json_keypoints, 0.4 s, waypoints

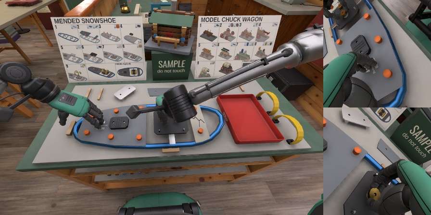R 410 -30 881, -1 -1 -100, 99 14 -1, 18, tips 17 29 124, 24 61 125, 6 62 125, -10 40 61, -21 40 56. L 397 266 883, 0 23 -97, 0 97 23, 96, tips 15 12 123, 21 -106 124, 4 -107 125, -13 -107 122, -28 -104 102. Base. Head -3 43. Camera 139 -5 1278, 63 -4 -78, -6 -100 1
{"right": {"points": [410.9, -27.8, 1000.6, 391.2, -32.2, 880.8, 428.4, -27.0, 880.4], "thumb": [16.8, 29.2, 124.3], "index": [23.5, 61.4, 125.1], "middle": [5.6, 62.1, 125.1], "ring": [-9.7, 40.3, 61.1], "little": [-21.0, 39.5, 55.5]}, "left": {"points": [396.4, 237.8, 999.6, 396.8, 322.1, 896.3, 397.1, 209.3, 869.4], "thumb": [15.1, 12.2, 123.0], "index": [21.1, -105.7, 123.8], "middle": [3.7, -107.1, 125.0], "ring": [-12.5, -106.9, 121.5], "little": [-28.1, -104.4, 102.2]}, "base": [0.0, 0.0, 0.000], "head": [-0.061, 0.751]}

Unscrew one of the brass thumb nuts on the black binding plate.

{"right": {"points": [412.9, -30.1, 998.8, 405.3, -40.5, 879.0, 419.1, -22.4, 878.7], "thumb": [15.7, 53.0, 116.3], "index": [22.0, 51.9, 121.8], "middle": [5.4, 53.1, 121.8], "ring": [-9.7, 40.8, 57.7], "little": [-21.2, 40.5, 52.4]}, "left": {"points": [397.6, 235.8, 990.0, 396.6, 323.6, 889.8, 396.6, 211.8, 858.9], "thumb": [15.1, 12.0, 123.1], "index": [21.1, -105.8, 123.8], "middle": [3.6, -108.8, 125.9]}, "base": [0.1, -0.1, 0.000]}
